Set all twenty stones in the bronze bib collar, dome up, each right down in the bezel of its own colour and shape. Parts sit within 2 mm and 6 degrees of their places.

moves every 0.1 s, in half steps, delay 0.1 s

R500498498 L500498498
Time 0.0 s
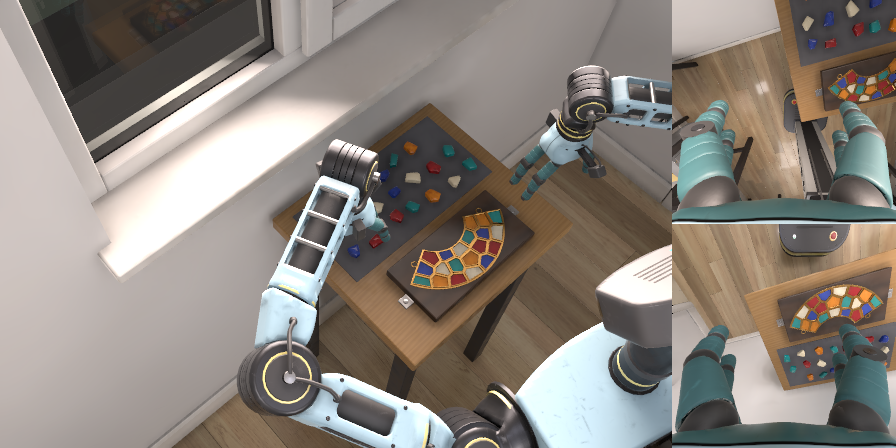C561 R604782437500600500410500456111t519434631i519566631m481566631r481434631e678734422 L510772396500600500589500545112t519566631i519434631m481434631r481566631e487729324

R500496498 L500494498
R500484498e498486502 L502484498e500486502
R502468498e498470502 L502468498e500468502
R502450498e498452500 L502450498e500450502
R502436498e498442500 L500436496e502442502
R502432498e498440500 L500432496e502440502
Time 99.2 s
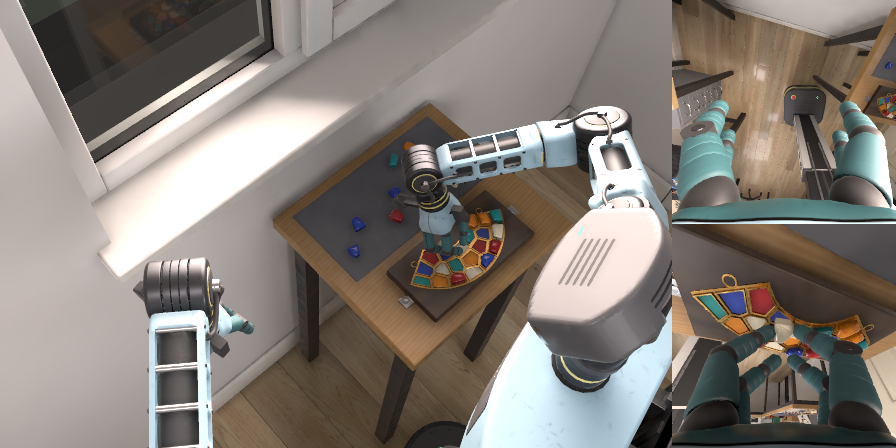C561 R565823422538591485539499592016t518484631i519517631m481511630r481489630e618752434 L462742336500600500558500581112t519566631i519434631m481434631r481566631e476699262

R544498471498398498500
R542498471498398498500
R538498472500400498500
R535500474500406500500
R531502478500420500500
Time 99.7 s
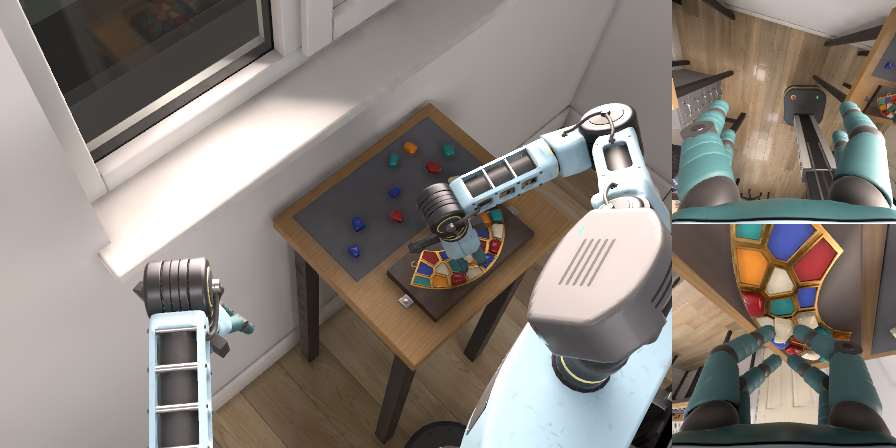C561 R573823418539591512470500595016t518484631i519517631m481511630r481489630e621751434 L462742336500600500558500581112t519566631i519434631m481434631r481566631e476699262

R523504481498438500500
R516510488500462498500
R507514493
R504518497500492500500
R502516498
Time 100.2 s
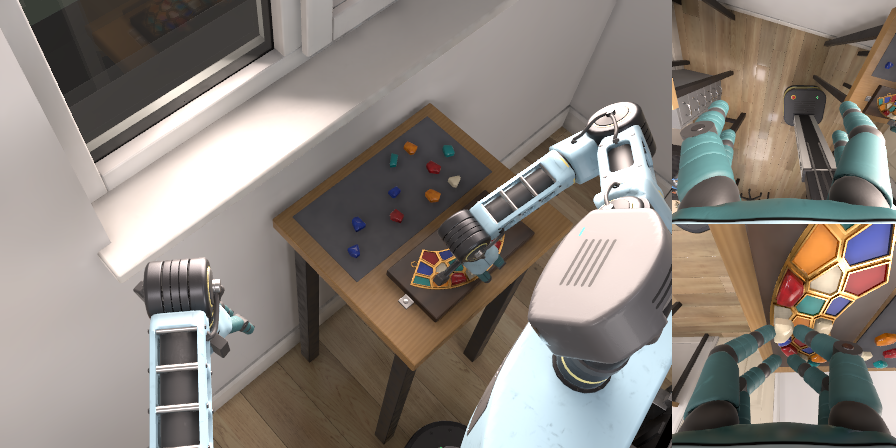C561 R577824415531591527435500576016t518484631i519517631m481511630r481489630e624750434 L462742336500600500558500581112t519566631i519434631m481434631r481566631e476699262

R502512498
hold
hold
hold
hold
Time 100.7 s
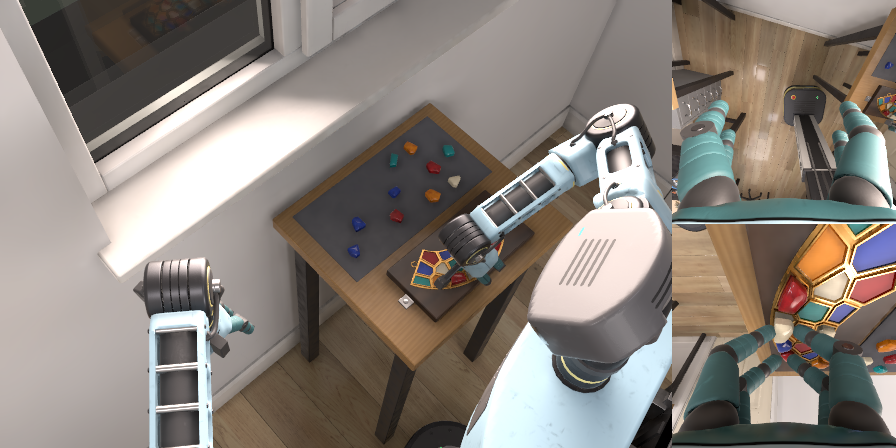C561 R577827415531591527434500575016t518484631i519517631m481511630r481489630e624751434 L462742336500600500558500581112t519566631i519434631m481434631r481566631e476699262

R502500498500508500500
R502502496500514500500
R502506496
R500508498t500503499i500494498
R500508500t500501500i500498500
R502506500t500499500i500501500m500501500r500499500
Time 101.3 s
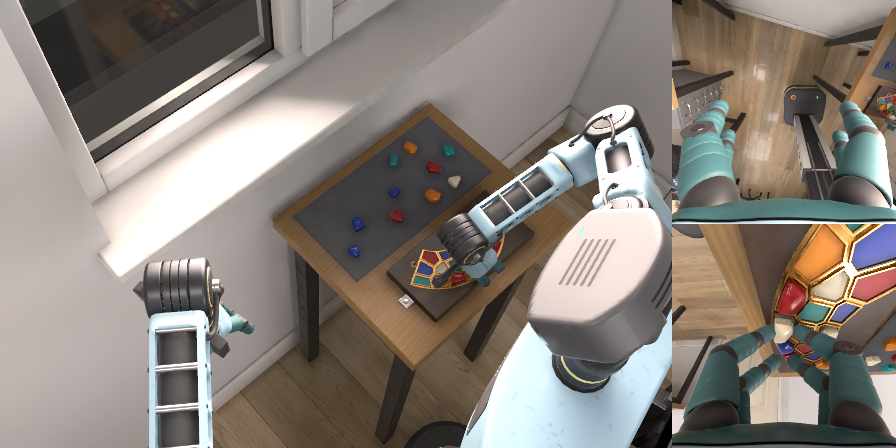C561 R577828415532591525438500579017t518484631i519517631m481511630r481489630e623752433 L462742336500600500558500581112t519566631i519434631m481434631r481566631e476699262

R502504498t500497500i500503500m500504500r500496500
R502500498t500497500i500503500
R502494498i500503500
R500484500i500503500
R497478506i500501500m500502500r500498500
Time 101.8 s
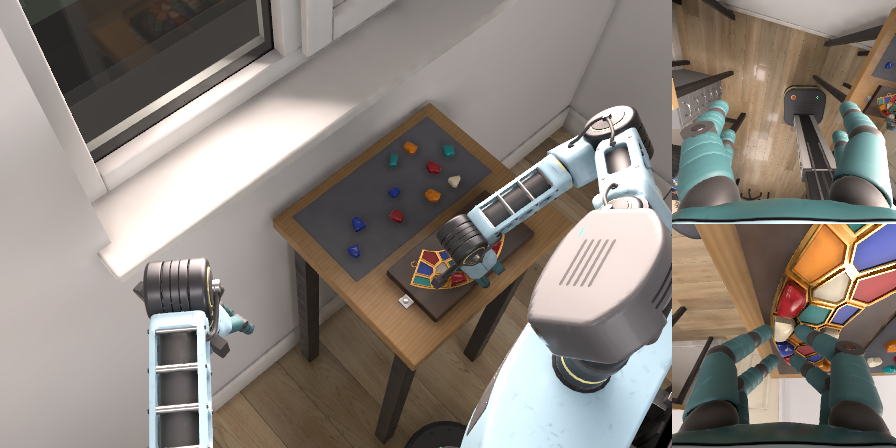C561 R577828415532591525438500579022t518481631i519519631m481515630r481486630e623752433 L462742336500600500558500581112t519566631i519434631m481434631r481566631e476699262

R494478513i500499500m500503501r500497501
R491484521m500503501r500496501
R491492523m500503501
R494502517
R497508512r500498501
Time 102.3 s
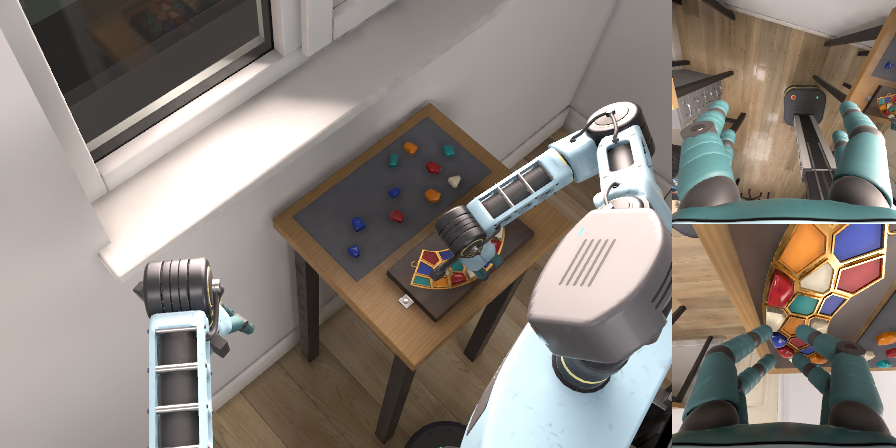C561 R576825418532591525438500579022t518481631i519520631m481518631r481482630e624750434 L462742336500600500558500581112t519566631i519434631m481434631r481566631e476699262

hold
R500506502
hold
hold
hold
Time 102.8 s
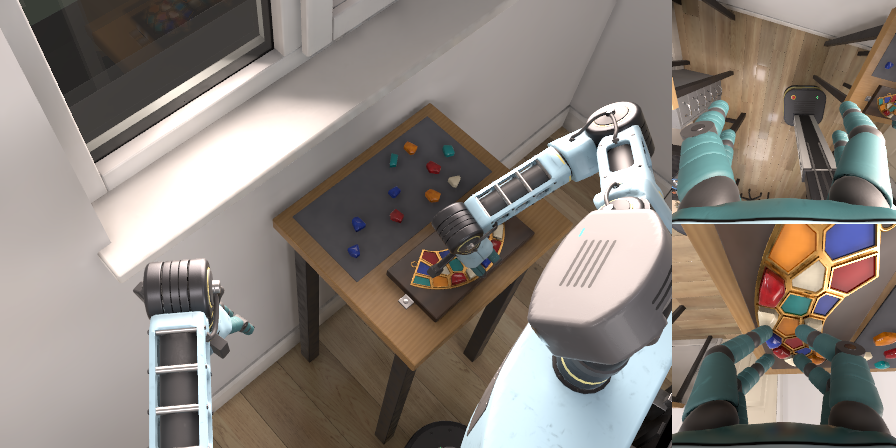C561 R575826419532591525438501579023t518480631i519519631m481519631r481481631e623750434 L462742336500600500558500581112t519566631i519434631m481434631r481566631e476699262

R502502500
R502498500502502500500t501501500
R502492502502506500500
R501486504502512500500t501497500i500504500m500504501r500496500
R499484512502532500500
R498486520500554500500i500503500m500504500r500497500
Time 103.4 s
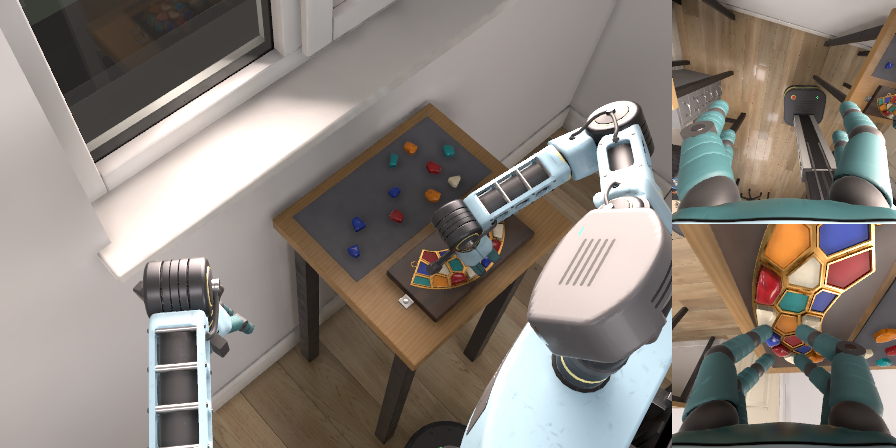C561 R575824420534591523443500582027t519479631i519522631m481521631r481478631e624749434 L462742336500600500558500581112t519566631i519434631m481434631r481566631e476699262

R496492532500584500500
R493496539500608500500t499499500
R490498547500624500500
R488498549502632500500
R486498551502636502500
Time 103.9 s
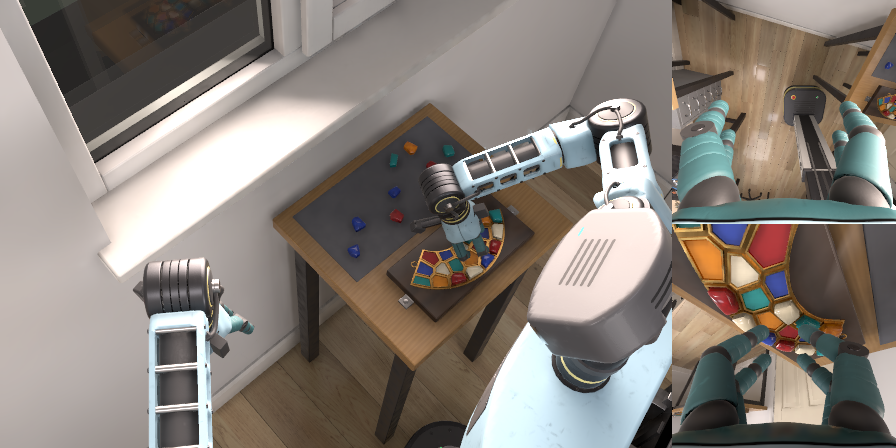C561 R574823426541591500500500600029t518477631i519523631m481523631r481477631e623748435 L462742336500600500558500581112t519566631i519434631m481434631r481566631e476699262

R483498552502638502500
R481498554500638502500
R479498554500638500500
R477498558500638500500
R474498559502638500500
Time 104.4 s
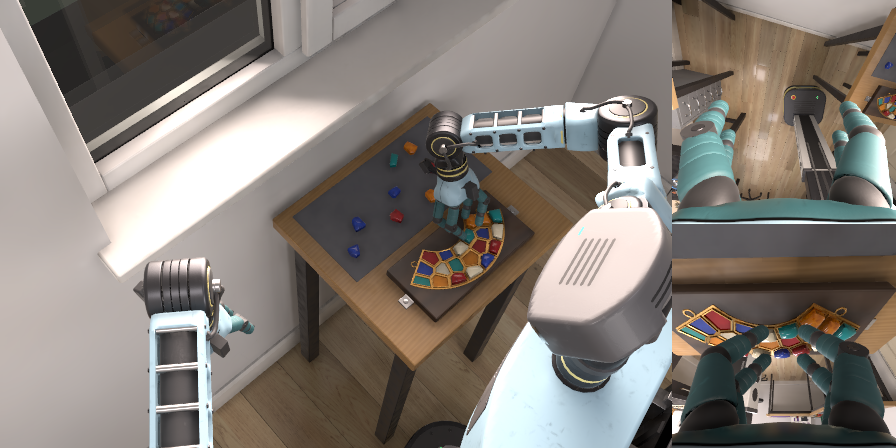C561 R570823435524591467581500559029t518477631i519523631m481523631r481477631e626746435 L462742336500600500558500581112t519566631i519434631m481434631r481566631e476699262

R474498561502638500500
R474498563502638500500
R476498565502638500500
R475498567502638502500
R477498570502638502500
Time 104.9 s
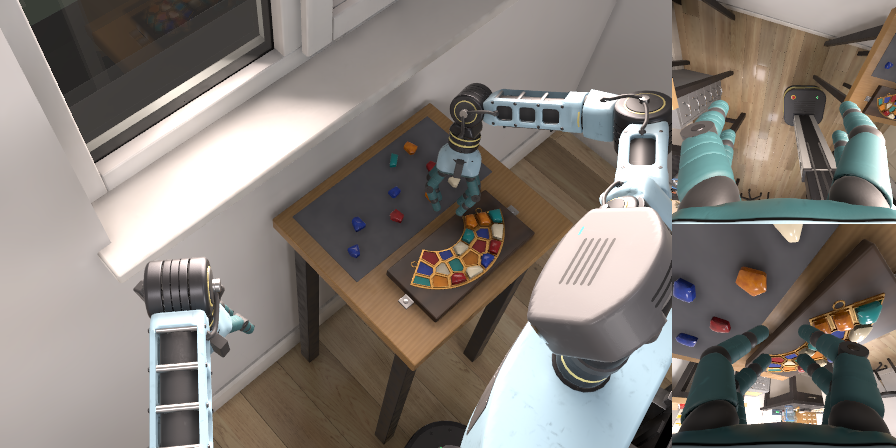C561 R563823449484592463592499460030t518477631i519523631m481523631r481477631e632742434 L462742336500600500558500581112t519566631i519434631m481434631r481566631e476699262

R477498572500638502500
R479498574500640502500
R481498574500640500500
R483498574502638500500
R485498573502636502500
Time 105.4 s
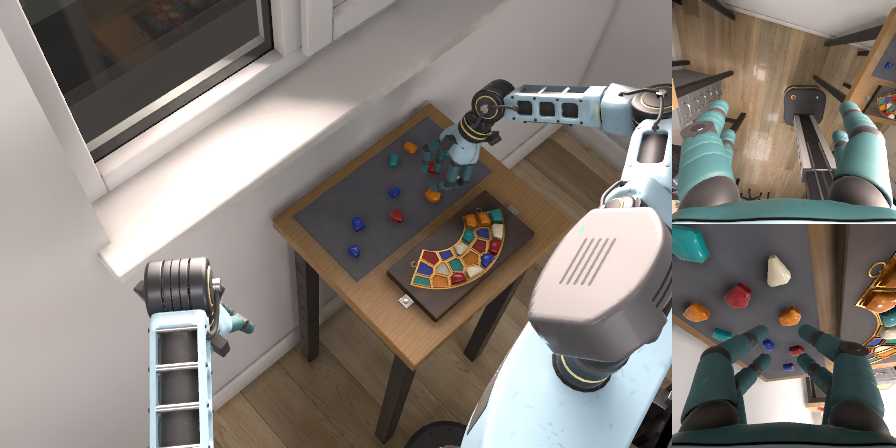C561 R559823465461592491521499402030t518477631i519523631m481523631r481477631e637737433 L462742336500600500558500581112t519566631i519434631m481434631r481566631e476699262

R488496567502630502500
R490496561502618502500
R492500549502596502500
R496506536502570502500
R498518520502542500500e483516504
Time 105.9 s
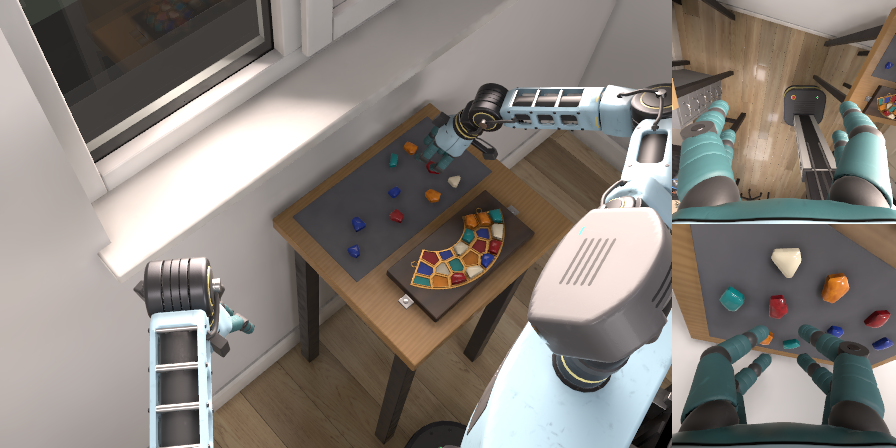C561 R557823478465591521448500414030t518477631i519523631m481523631r481477631e636738433 L462742336500600500558500581112t519566631i519434631m481434631r481566631e476699262

R499526508502522500500
R500528502
R500526498
R502518498
R502512498
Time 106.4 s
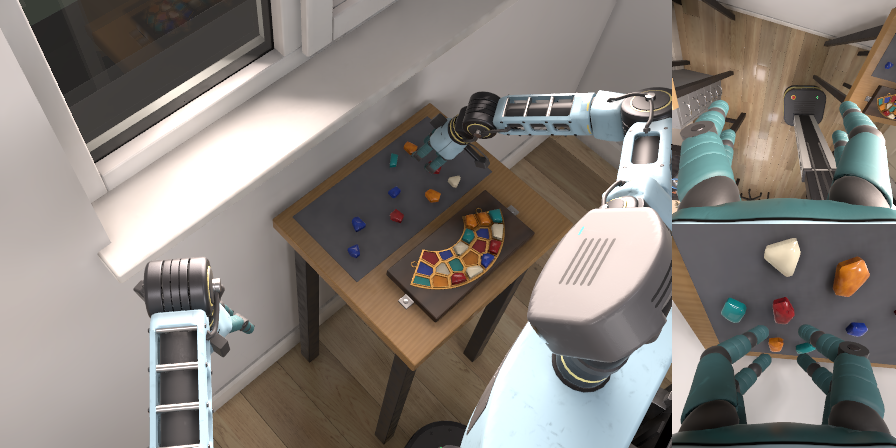C561 R557828480467591524440500420030t518477631i519523631m481523631r481477631e634740434 L462742336500600500558500581112t519566631i519434631m481434631r481566631e476699262

R500506496
hold
hold
R500498498
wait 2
R500508498
R500518496
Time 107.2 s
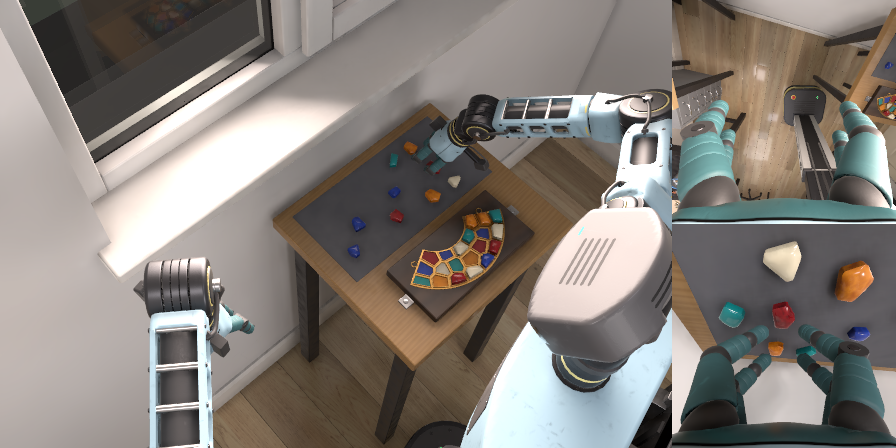C561 R557830480467591524440500420030t518477631i519523631m481523631r481477631e633741434 L462742336500600500558500581112t519566631i519434631m481434631r481566631e476699262

R500524496
R500520498t500502499i500498499m500499499r500502499
R500514498t500501500i500499500m500499500r500501500
Rt500505500i500494500m500496500r500505500
Ri500495500
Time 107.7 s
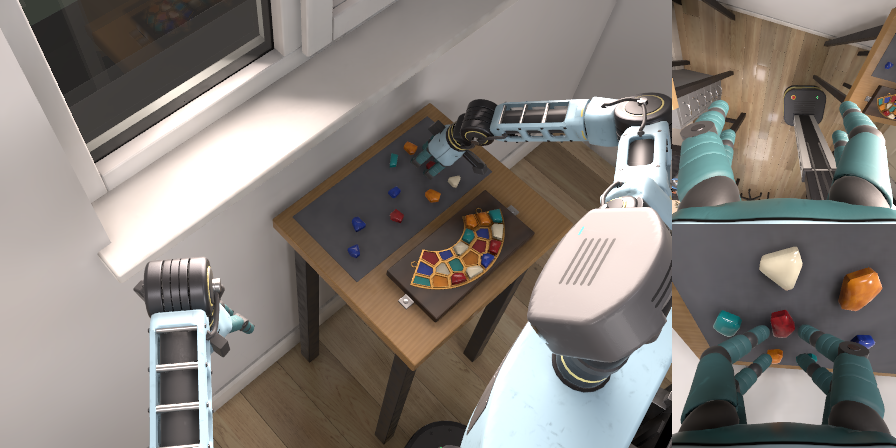C561 R557833479467591524440500420028t518478631i519522631m481522631r481478631e632743433 L462742336500600500558500581112t519566631i519434631m481434631r481566631e476699262

Rt500505500i500495500m500496500r500505500
Rt500504500i500496500m500496500r500504500
Rt500502499i500496499m500498500r500503499
Rt500503499i500494498m500497499r500504499
Rt500504499i500493498m500496499r500504499
R500496498
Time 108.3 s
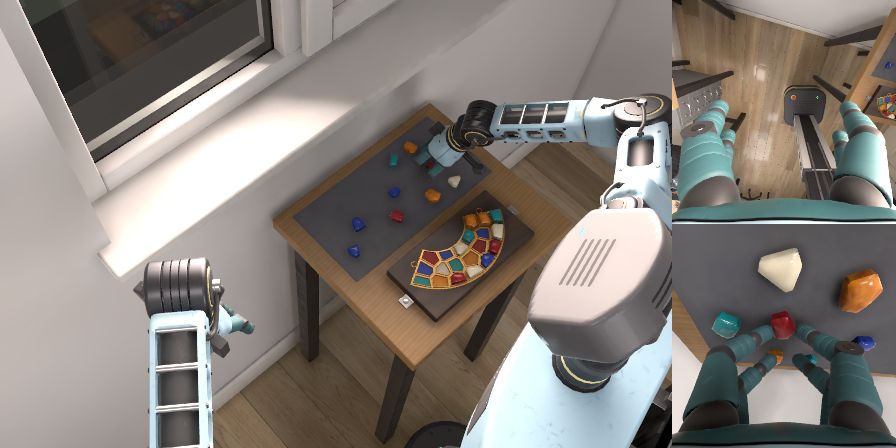C561 R557834479467591524440500420020t518482631i519519631m481517631r481484631e632744433 L462742336500600500558500581112t519566631i519434631m481434631r481566631e476699262

R500490498
R500476498
R500460496500496500500
R499448488500486500500
R499446480500474500500
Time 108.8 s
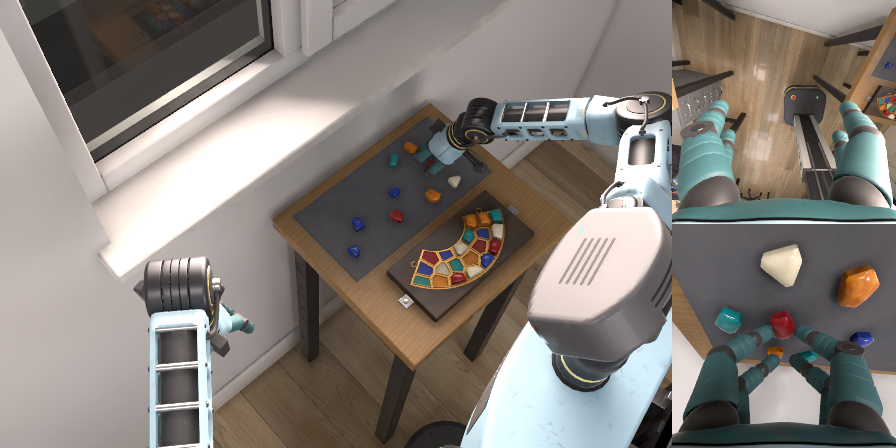C561 R557830479467591524441500419020t518482631i519518631m481514630r481487630e634741434 L462742336500600500558500581112t519566631i519434631m481434631r481566631e476699262

R496456465500454500500
R496470453500436500500
R495484443500422500500
R494492437500414500500
R496496435500412500500
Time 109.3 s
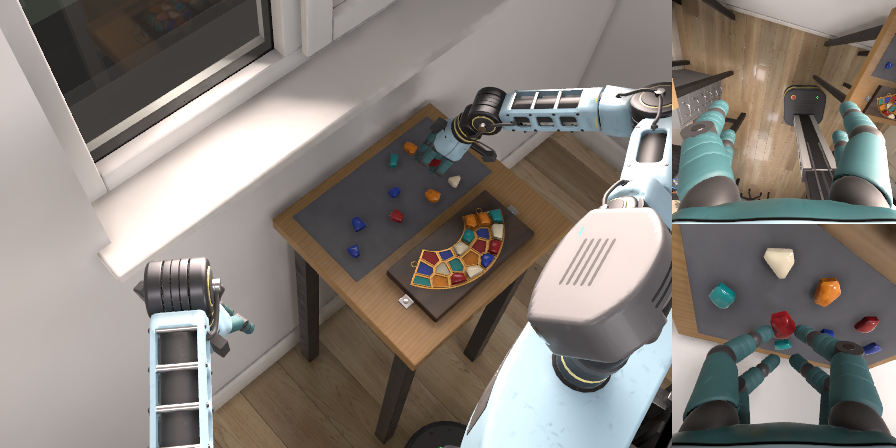C561 R556823471461591511473500404020t518482631i519518631m481514630r481487630e637736433 L462742336500600500558500581112t519566631i519434631m481434631r481566631e476699262

R496496433500410500500
R498498433500408500500
R498498431500408500500
R500498434498408500500
R500498434498408500500
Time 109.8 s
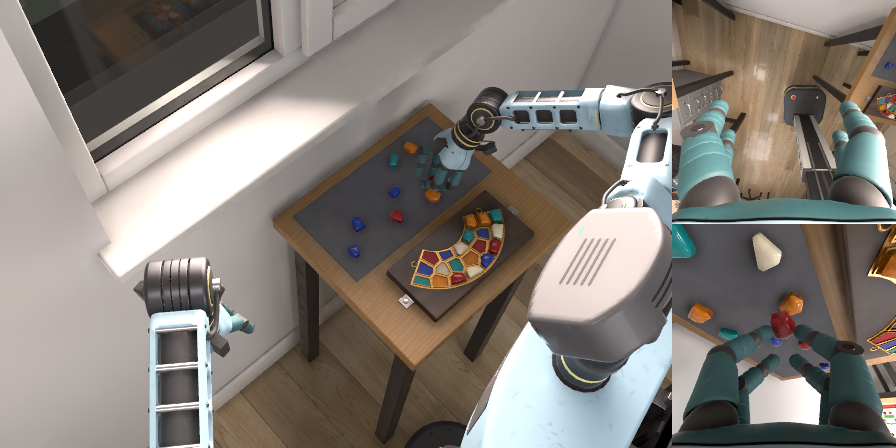C561 R555823460461592489528501404020t518482631i519518631m481514630r481488630e636737433 L462742336500600500558500581112t519566631i519434631m481434631r481566631e476699262

R502498436498408500500
R502498436500410502500
R504498436500410502500
R504500436500410500500
R506500438500410500500
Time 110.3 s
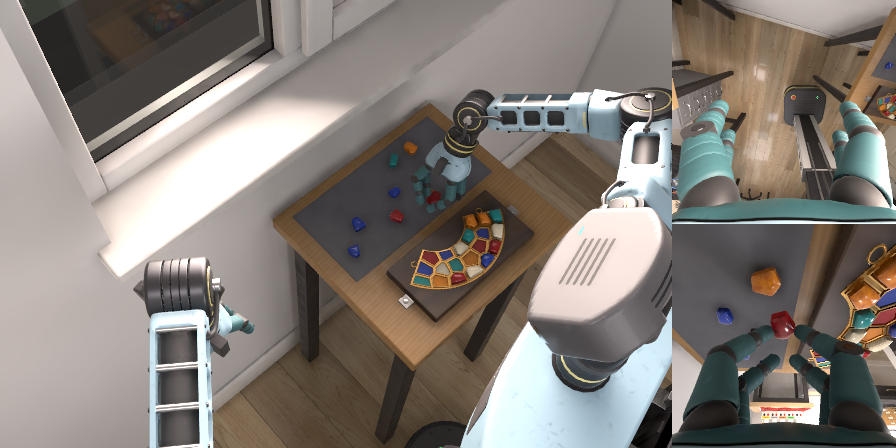C561 R555823447475591469578500438020t518482631i519518631m481514630r481488630e633741434 L462742336500600500558500581112t519566631i519434631m481434631r481566631e476699262

R503498440500410500500
R505498440500410500500
R505498442500410498500
R505498442500410498500
R505498444500410498500
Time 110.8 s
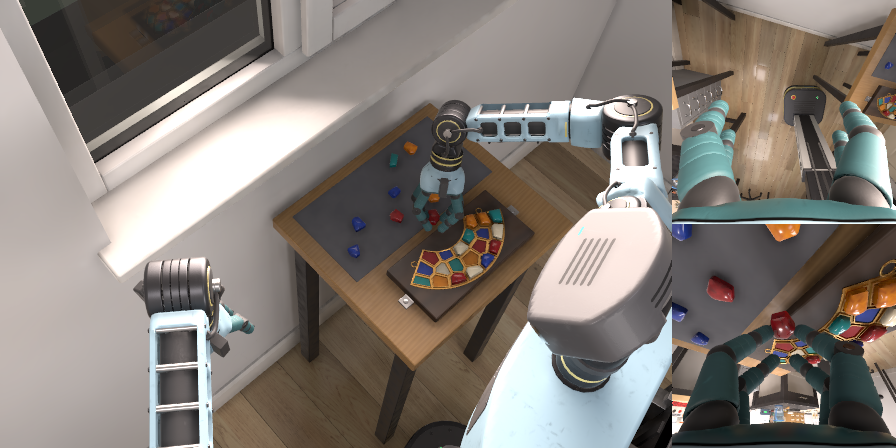C561 R557823435497592460600500494020t518482631i519518631m481514630r481488630e627746435 L462742336500600500558500581112t519566631i519434631m481434631r481566631e476699262

R505498444500410500500
R505498446500410500500e457518503
R505500446498412500500e457516503
R504500450500416500500
R503502458500428498500
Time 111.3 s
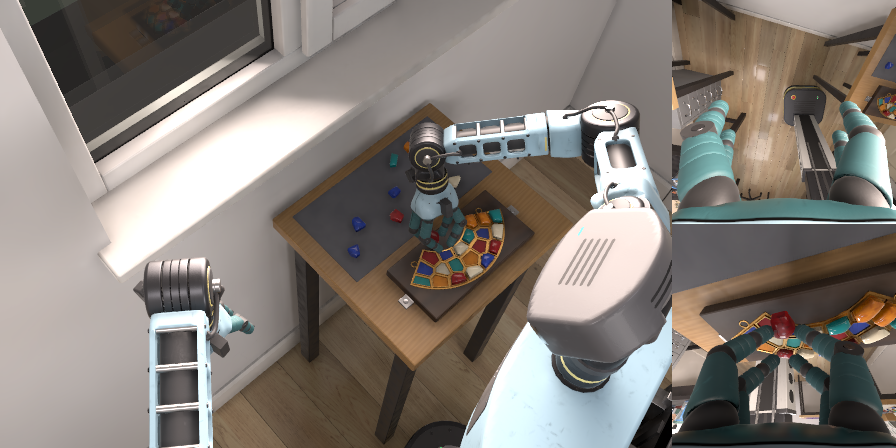C561 R558823423523591467582500558020t518482631i519518631m481514630r481488630e617751435 L462742336500600500558500581112t519566631i519434631m481434631r481566631e476699262

R504504468500444498500
R502508480500466498500
R501514490498482500500
R501516494
R502516498
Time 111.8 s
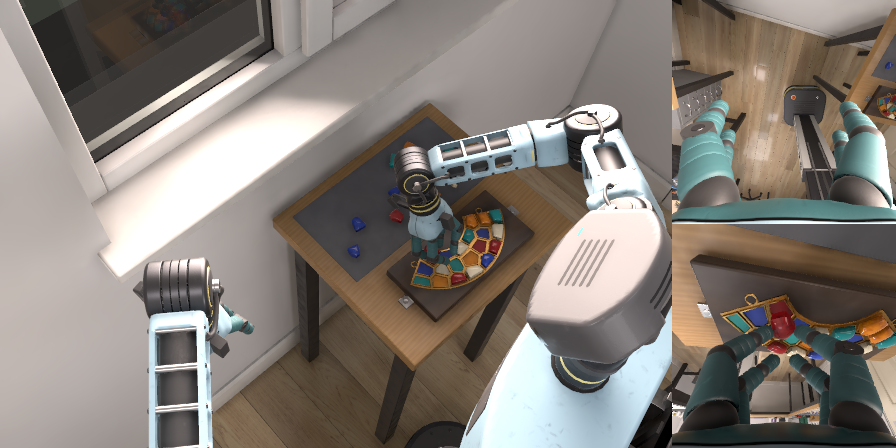C561 R558825419533591476560500580020t518482631i519518631m481514630r481488630e614753435 L462742336500600500558500581112t519566631i519434631m481434631r481566631e476699262

R502512498
hold
hold
hold
hold
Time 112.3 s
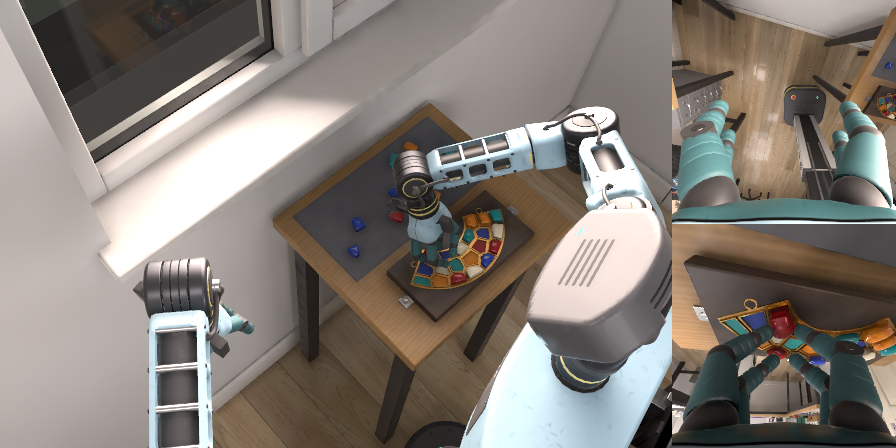C561 R558827419533591475560500580020t518482631i519518631m481514630r481488630e613754434 L462742336500600500558500581112t519566631i519434631m481434631r481566631e476699262

R500504498502502500500
R500508496t500503499i500495499
R502510496t500501500i500498500
R502508496t500499500i500501500m500501500r500499500
Rt500496500i500503500m500504500r500496500
Ri500504500
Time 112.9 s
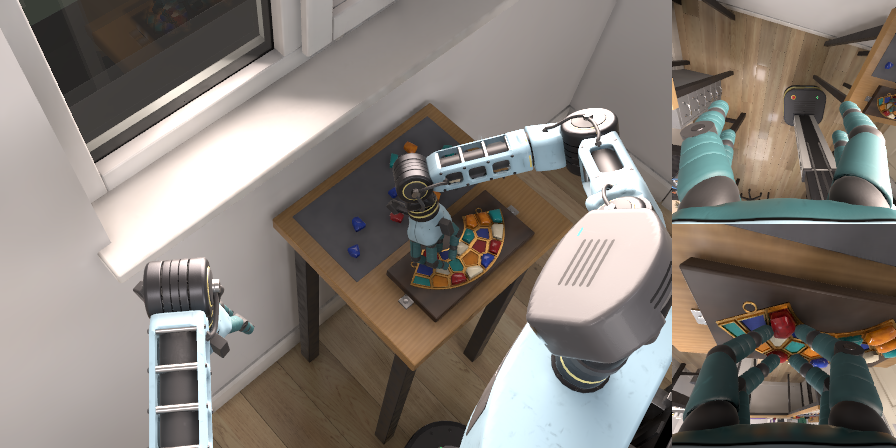C561 R558828418533591476560499580022t518481632i519519632m481514630r481487630e613754434 L462742336500600500558500581112t519566631i519434631m481434631r481566631e476699262

R500492500
R502482500i500501500m500502500r500497500
R505476507m500503501r500496501
R508476513t500501500r500496501
R514484520m500503501
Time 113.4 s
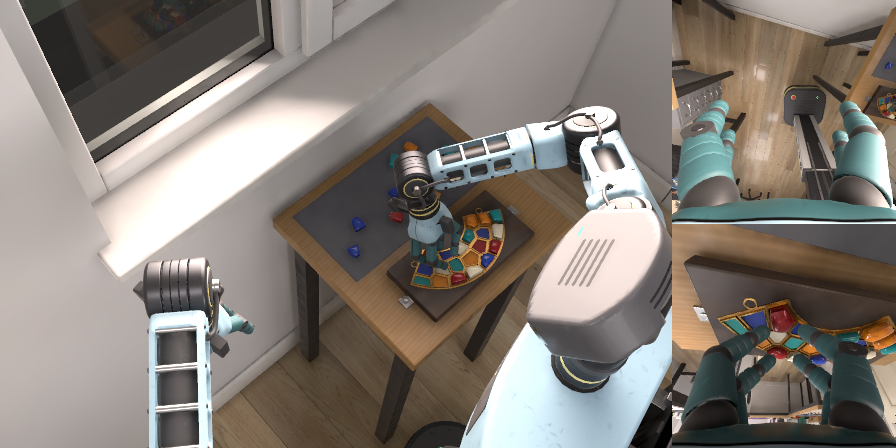C561 R559826419533591476560499580027t518478631i519522632m481519630r481481631e614753435 L462742336500600500558500581112t519566631i519434631m481434631r481566631e476699262

R515492522i500499499r500498500
R514502518
R508508513r500499500
R505508507
hold
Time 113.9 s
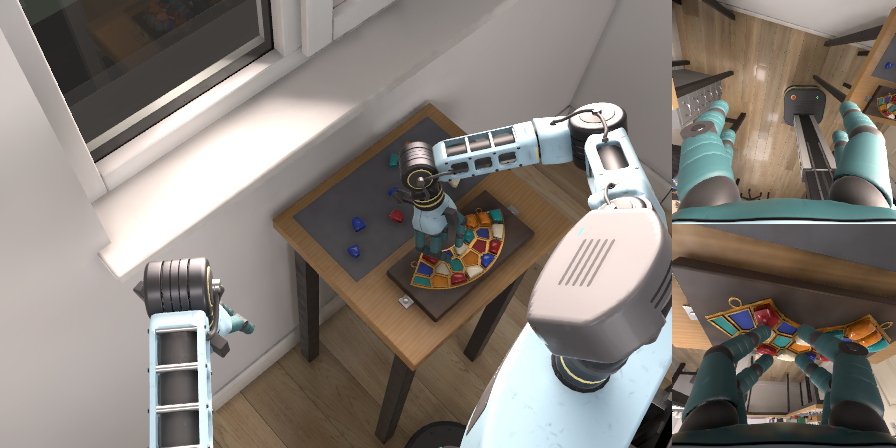C561 R561825423533591476560500580026t518479631i519521631m481520631r481480631e616752435 L462742336500600500558500581112t519566631i519434631m481434631r481566631e476699262

hold
hold
Rt501500499
hold
hold
R502500498t501500500
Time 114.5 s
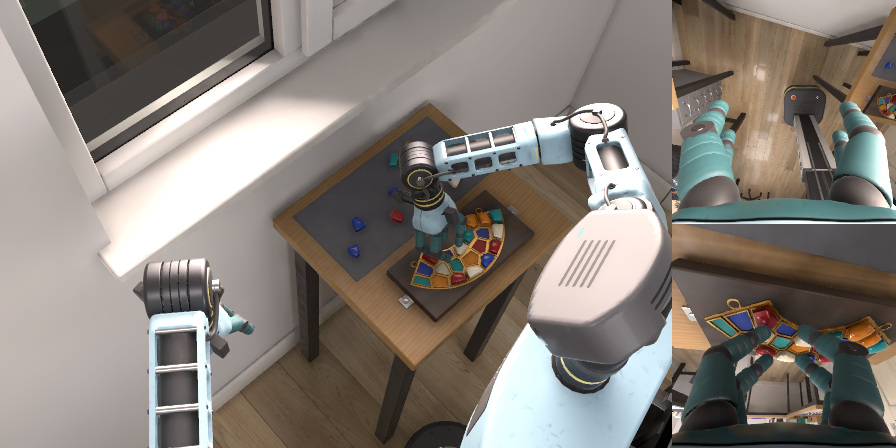C561 R561826423533591476560500580025t519479630i519521631m481521631r481479631e616752435 L462742336500600500558500581112t519566631i519434631m481434631r481566631e476699262

R502496498t501500501
R500490502500504500500
R497486506500512500500t500499501
R488484519500532500500t499502499i500495499m500495499r500505499
R478488533500554500500t499503499
R463492552500582500500i500498499m500498499r500502499
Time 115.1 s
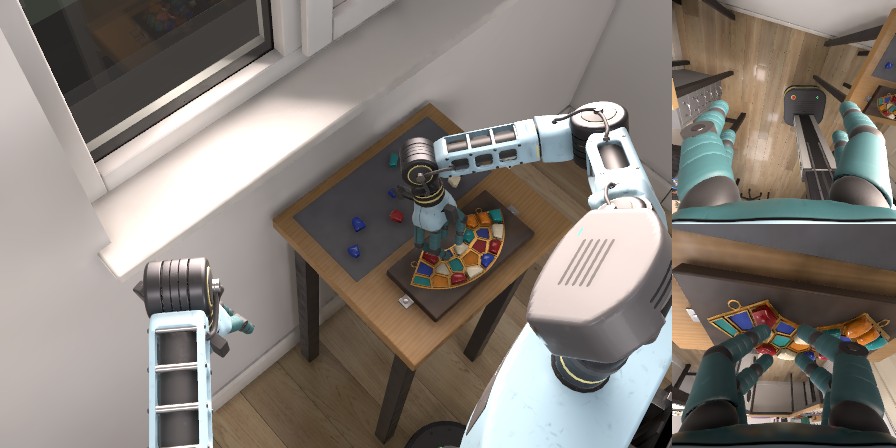C561 R560824424531591474565500576025t519479631i519521631m481520631r481480631e616751435 L462742336500600500558500581112t519566631i519434631m481434631r481566631e476699262

R453496569500604500500t500500501i500501501m500502501r500498501
R445498582500622500500t500499501
R440498589500630502500m500502501r500498501
R438498595502634502500
R440498597502634502500
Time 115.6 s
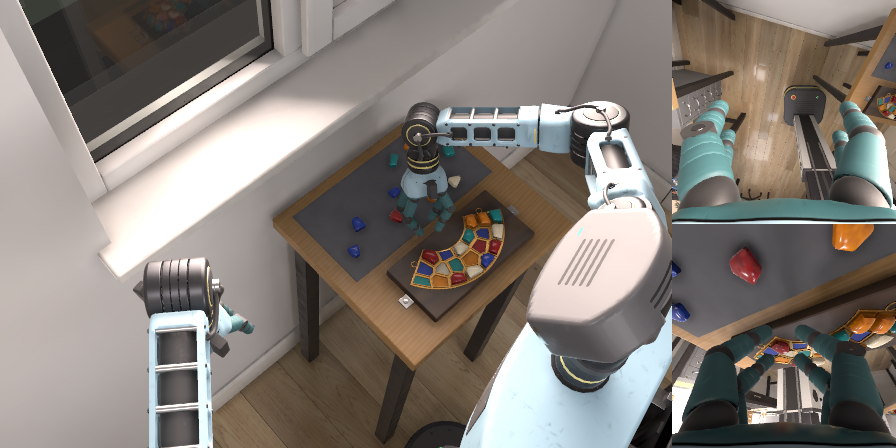C561 R549823438505591459600499510023t518480631i519519631m481519631r481481631e616751435 L462742336500600500558500581112t519566631i519434631m481434631r481566631e476699262

R442498594502628500500
R449498588502618500500
R459502571502594500500
R471508551502568502500
R482518530502542502500
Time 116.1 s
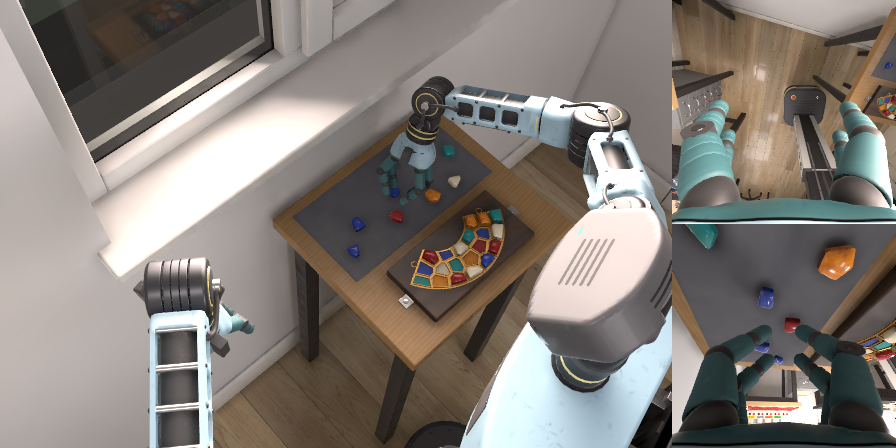C561 R538823456475591468577499436023t518480631i519520631m481519631r481481631e615752435 L462742336500600500558500581112t519566631i519434631m481434631r481566631e476699262

R490526513
R498528504
R500526500
R500518500
R500512498
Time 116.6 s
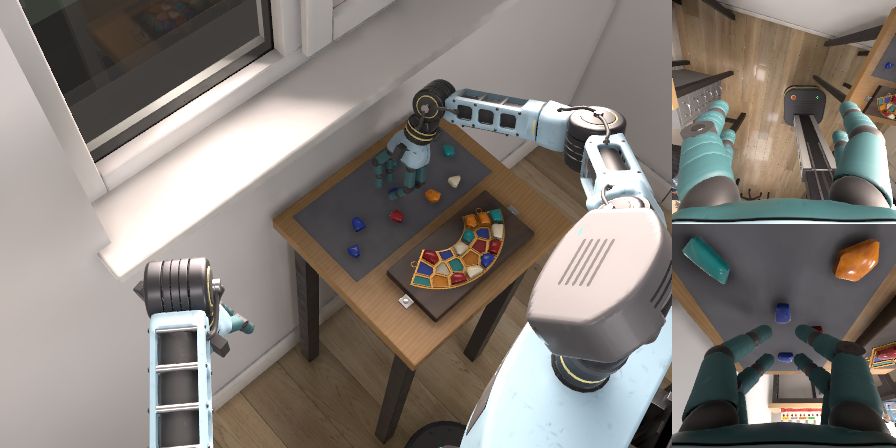C561 R536828459470591472568500426023t518480631i519520631m481519631r481481631e614753434 L462742336500600500558500581112t519566631i519434631m481434631r481566631e476699262

hold
hold
hold
hold
R502508498
R500518498
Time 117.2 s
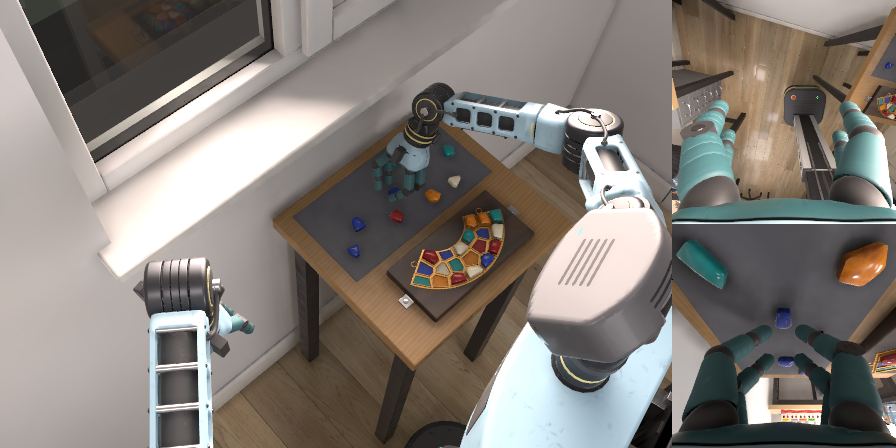C561 R536830459470591473568500426023t518480631i519520631m481519631r481481631e614754434 L462742336500600500558500581112t519566631i519434631m481434631r481566631e476699262

R500524498
R500522498
hold
hold
hold
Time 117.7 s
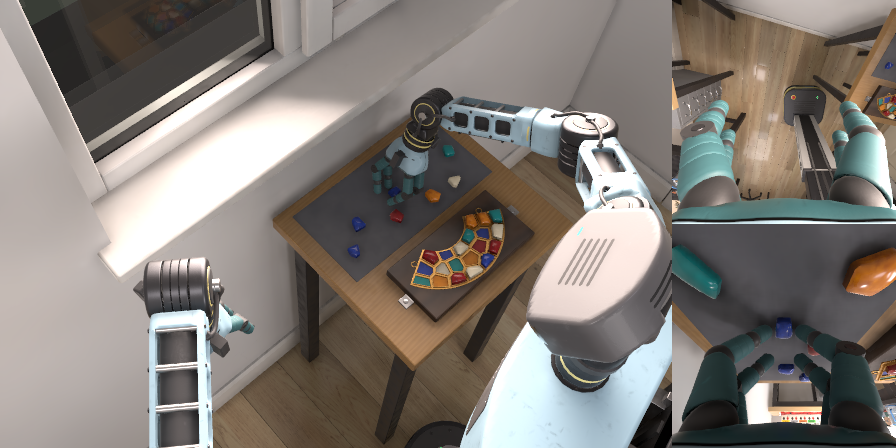C561 R536834459470591472568500426023t518480631i519520631m481519631r481481631e612756433 L462742336500600500558500581112t519566631i519434631m481434631r481566631e476699262

Rt500502499i500498499m500498499r500502499
R502500498t500501500i500499500m500499500r500501500
Rt500505500i500495500m500495500r500505500
hold
Rt500505500i500495500m500495500r500505500
Rt500501500i500498500m500499500r500501500
Rt500503499i500495499m500496499r500504499
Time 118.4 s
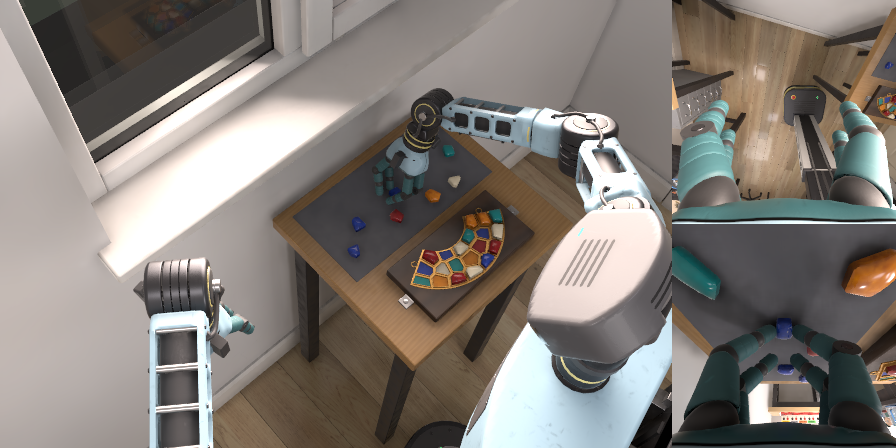C561 R536834459470591473568500426015t518485631i519516631m481514631r481486631e612756433 L462742336500600500558500581112t519566631i519434631m481434631r481566631e476699262

Ri500495498
R500500498500500500500t500504499i500494498m500496499r500504499
R500496498
R500490498
R500476498
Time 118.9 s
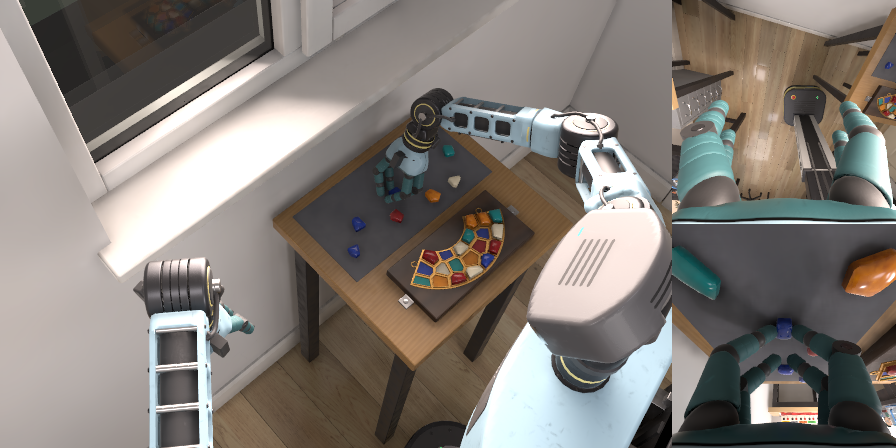C561 R536833459470591473568500426013t518486631i519515631m481511630r481489630e612756434 L462742336500600500558500581112t519566631i519434631m481434631r481566631e476699262

R503460494
R510450485500504500500
R520446468500508500500
R535456446500514500500
R546470425500518500500
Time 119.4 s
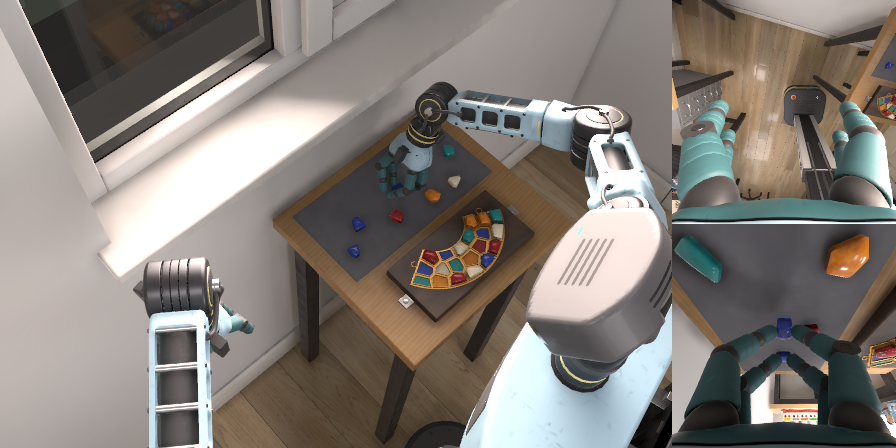C561 R538825456469592474565500424013t518486631i519515631m481510630r481490630e620751435 L462742336500600500558500581112t519566631i519434631m481434631r481566631e476699262

R556484408500522500500
R561492399498524500500
R564496393498524500500
R564498393498524502500
R563498395498524502500
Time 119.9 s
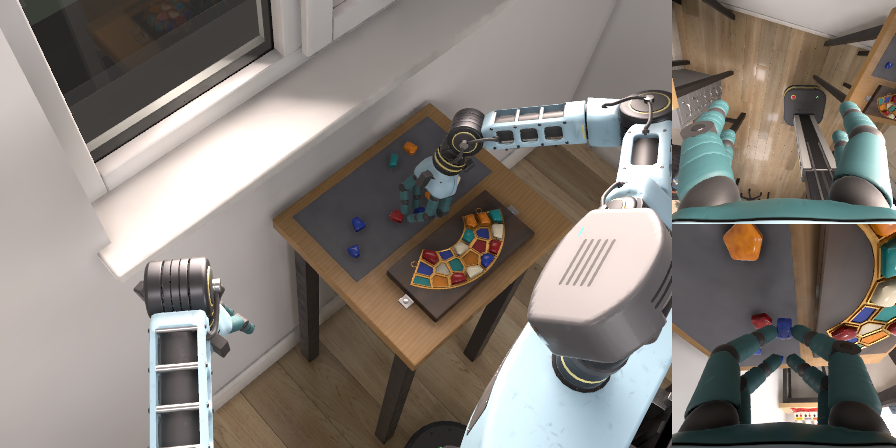C561 R549823437466592480552501415013t518486631i519515631m481510630r481490630e636739433 L462742336500600500558500581112t519566631i519434631m481434631r481566631e476699262

R561500399498524502500
R553500414496520500500
R541504433496516500500
R526510457
R513516477
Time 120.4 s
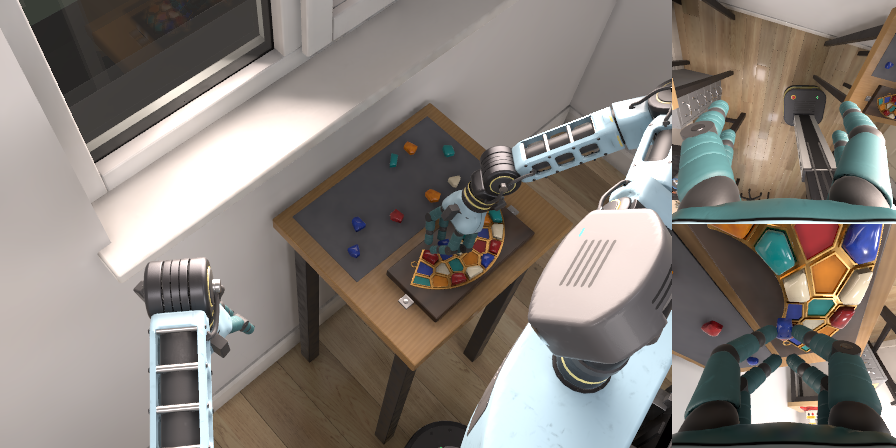C561 R559824422463591484540500408013t518486631i519515631m481510630r481490630e642729431 L462742336500600500558500581112t519566631i519434631m481434631r481566631e476699262

R505516489
R502516496
hold
R502506498
hold
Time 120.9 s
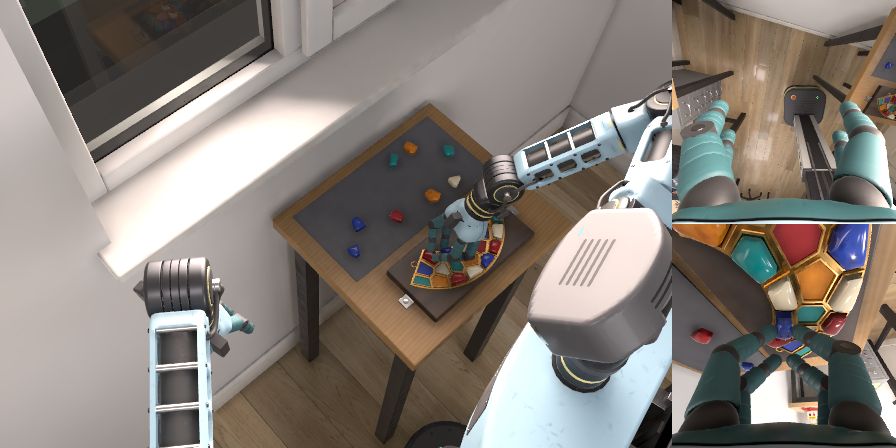C561 R559827421463591484540500408013t518486631i519515631m481510630r481490630e642731431 L462742336500600500558500581112t519566631i519434631m481434631r481566631e476699262

hold
R500500498
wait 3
R500504500
R500508500t500502499i500496499
R500510500t500501500i500499500
R500508498t500499500i500501500m500501500r500499500
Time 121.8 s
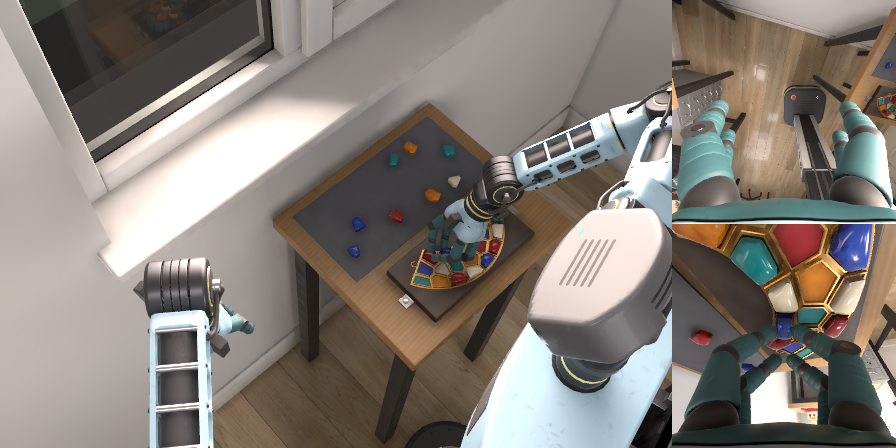C561 R559827421463591484540500408013t518486631i519515631m481510630r481490630e641732431 L462742336500600500558500581112t519566631i519434631m481434631r481566631e476699262

Rt500497500i500503500m500504500r500496500
Rt500497500i500503500
R500490498
R500482500i500500499m500503501r500497501
R497476506i500499500m500503501r500497501
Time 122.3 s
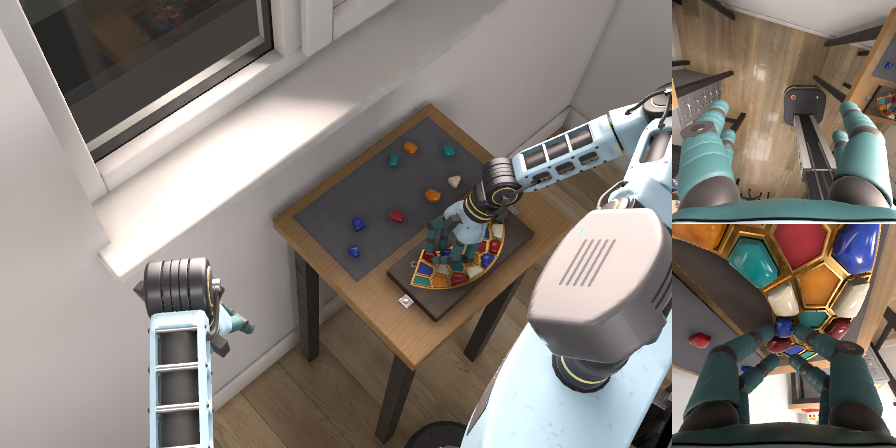C561 R559828421463591484540500408019t518483631i519519631m481514630r481486630e641733431 L462742336500600500558500581112t519566631i519434631m481434631r481566631e476699262

R495476511m500503501r500497501
R492482517
R489490521m500502500r500498500
R492500517
R495508511
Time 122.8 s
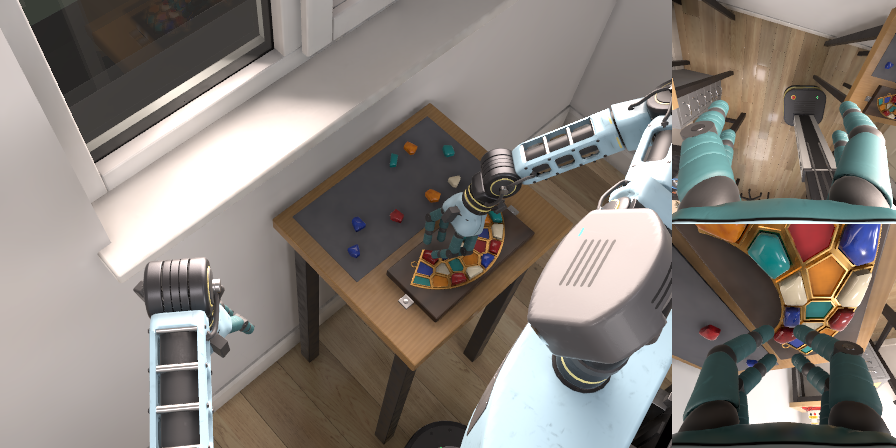C561 R558825424463591484540500408019t518482631i519518631m481517631r481483631e641731431 L462742336500600500558500581112t519566631i519434631m481434631r481566631e476699262

hold
R500506502
hold
hold
hold
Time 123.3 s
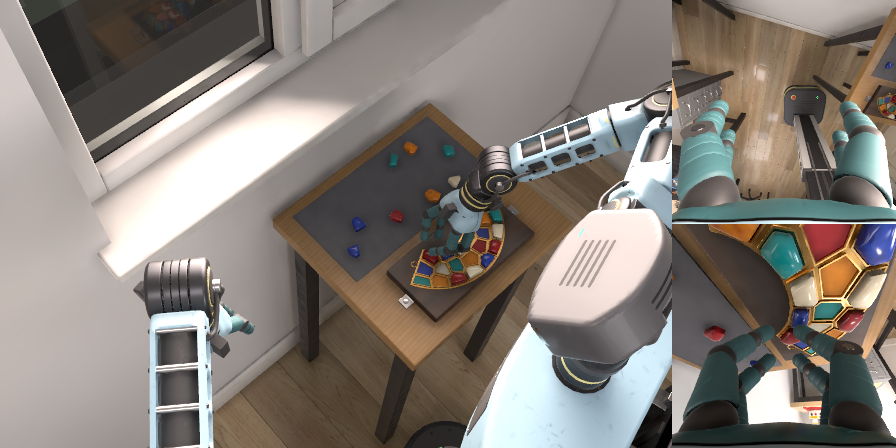C561 R557825425463591484540500408019t518482631i519517631m481518631r481482631e641732432 L462742336500600500558500581112t519566631i519434631m481434631r481566631e476699262

R502500500
R502498500
R501492504502504500500
R502486512502510500500t500496500i500505500m500504500r500496500
R505484537502530500500
R510486568500552502500m500504500r500496500
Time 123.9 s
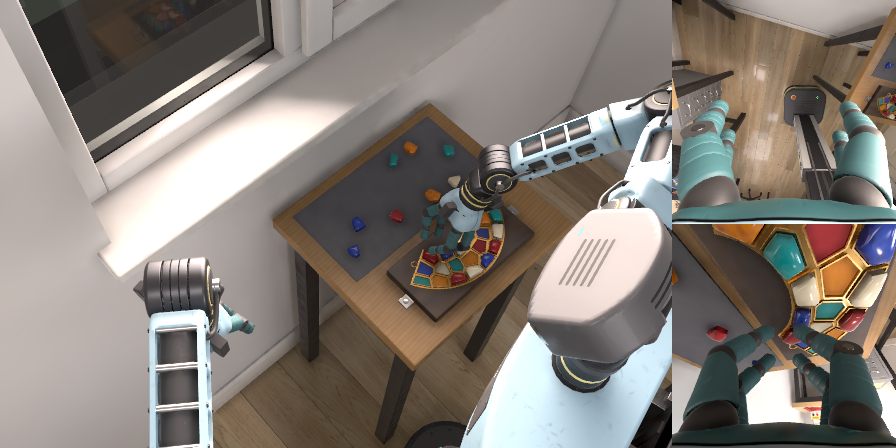C561 R557824427463592485537500407022t518481631i519519631m481519631r481481631e641731431 L462742336500600500558500581112t519566631i519434631m481434631r481566631e476699262

R513490606500578502500i500502500
R517494637500600502500
R523496658500616500500
R525498670502626500500
R529498675502630500500
